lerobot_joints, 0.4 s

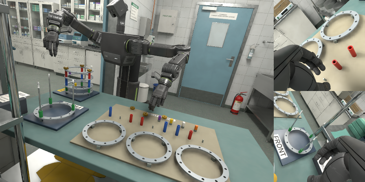R joints 119 19 -114 85 112 -44 11, 568 29 261, 0 0 -100, 65 76 0, 30, tips 12 18 105, 20 61 105, 5 61 105, -8 34 56, -17 33 50. L joints 82 111 -97 103 90 -37 8, 366 578 96, 3 -8 -100, -97 -26 -1, 22, tips 12 -22 104, 20 -57 105, 6 -57 105, -8 -34 55, -18 -33 50. Torso joints 738. Base. Camera 964 908 400, -76 -56 -33, -62 77 13
{"right_j1.pos": 119.2, "right_j2.pos": 19.1, "right_j3.pos": -114.0, "right_j4.pos": 85.0, "right_j5.pos": 112.3, "right_j6.pos": -43.7, "right_j7.pos": 11.1, "right_grip.pos": 37, "right_thumb_x.pos": 12.2, "right_thumb_y.pos": 18.0, "right_thumb_z.pos": 104.9, "right_index_x.pos": 19.9, "right_index_y.pos": 60.7, "right_index_z.pos": 105.4, "right_middle_x.pos": 5.2, "right_middle_y.pos": 60.8, "right_middle_z.pos": 105.4, "right_ring_x.pos": -8.3, "right_ring_y.pos": 33.6, "right_ring_z.pos": 56.0, "right_little_x.pos": -17.3, "right_little_y.pos": 33.0, "right_little_z.pos": 50.1, "left_j1.pos": 81.9, "left_j2.pos": 110.9, "left_j3.pos": -97.2, "left_j4.pos": 102.6, "left_j5.pos": 89.6, "left_j6.pos": -37.0, "left_j7.pos": 8.1, "left_grip.pos": 27, "left_thumb_x.pos": 12.4, "left_thumb_y.pos": -22.0, "left_thumb_z.pos": 104.5, "left_index_x.pos": 20.0, "left_index_y.pos": -56.6, "left_index_z.pos": 105.0, "left_middle_x.pos": 5.6, "left_middle_y.pos": -57.0, "left_middle_z.pos": 105.4, "left_ring_x.pos": -8.2, "left_ring_y.pos": -34.2, "left_ring_z.pos": 55.1, "left_little_x.pos": -17.6, "left_little_y.pos": -33.2, "left_little_z.pos": 49.8, "t1.pos": 738.3, "forward.pos": 0.0, "left.pos": 0.0, "turn_left.pos": 0.0}

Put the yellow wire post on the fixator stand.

{"right_j1.pos": 119.1, "right_j2.pos": 19.0, "right_j3.pos": -114.0, "right_j4.pos": 84.9, "right_j5.pos": 112.3, "right_j6.pos": -43.7, "right_j7.pos": 11.1, "right_grip.pos": 37, "right_thumb_x.pos": 12.3, "right_thumb_y.pos": 18.1, "right_thumb_z.pos": 104.9, "right_index_x.pos": 19.8, "right_index_y.pos": 60.5, "right_index_z.pos": 105.0, "right_middle_x.pos": 5.1, "right_middle_y.pos": 60.2, "right_middle_z.pos": 105.4, "right_ring_x.pos": -8.3, "right_ring_y.pos": 33.6, "right_ring_z.pos": 56.2, "right_little_x.pos": -17.0, "right_little_y.pos": 33.0, "right_little_z.pos": 50.1, "left_j1.pos": 82.4, "left_j2.pos": 117.0, "left_j3.pos": -101.1, "left_j4.pos": 95.2, "left_j5.pos": 95.7, "left_j6.pos": -34.7, "left_j7.pos": -5.3, "left_grip.pos": 28, "left_thumb_x.pos": 12.5, "left_thumb_y.pos": -22.4, "left_thumb_z.pos": 104.5, "left_index_x.pos": 19.9, "left_index_y.pos": -55.9, "left_index_z.pos": 105.0, "left_middle_x.pos": 5.6, "left_middle_y.pos": -56.3, "left_middle_z.pos": 105.2, "left_ring_x.pos": -8.2, "left_ring_y.pos": -34.2, "left_ring_z.pos": 55.1, "left_little_x.pos": -18.2, "left_little_y.pos": -33.2, "left_little_z.pos": 49.2, "t1.pos": 738.4, "forward.pos": 0.0, "left.pos": -0.1, "turn_left.pos": 0.0}
